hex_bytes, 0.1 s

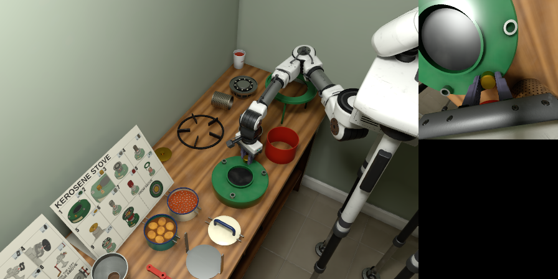R 149 1171 961, 0 100 0, -62 0 78, 29. Base. Camera 2042, 0 74 67, 100 1 0

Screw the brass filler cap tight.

800800800802800AADFFB800800800
